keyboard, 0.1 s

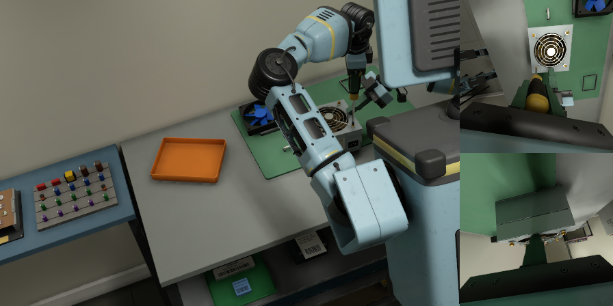R 234 1122 1231, -78 60 -19, 24 0 -97, 0. L 225 968 1172, 1 100 1, 6 -1 100, 31. Base. Camera 1235, -9 71 69, 99 13 0

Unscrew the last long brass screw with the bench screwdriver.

L> r2 x31
